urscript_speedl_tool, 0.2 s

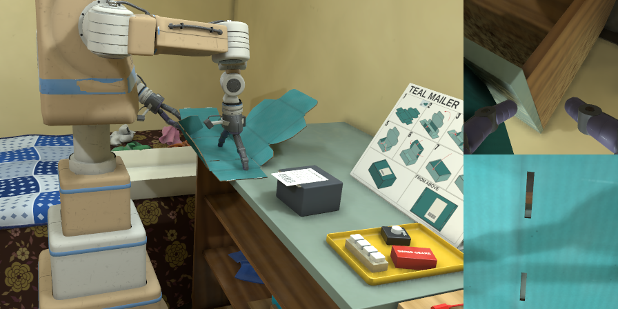R 30 520 1394, 6 100 2, -37 0 93, 126, tips 0 -102 126, 0 103 128. L -152 508 1698, 82 56 -13, -26 56 79, 43, tips 0 30 146, 0 -29 147. Base. Camera 1336, 2 34 94, 100 -5 0

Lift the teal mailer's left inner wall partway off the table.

speedl(in_tool([0.000, 0.000, 0.000, 0.00, 0.00, 0.00]), a=5) # right
rq_move(0) # right
set_thumb([0.000, 0.000, 0.000]) # right
set_index([0.000, -0.001, 0.005]) # right
speedl(in_tool([-0.073, -0.126, -0.031, 0.23, 0.63, -0.21]), a=5) # left
rq_move(166) # left
set_thumb([0.000, 0.000, 0.000]) # left
set_index([0.000, 0.000, 0.000]) # left
set_base([0.000, 0.000, 0.00])
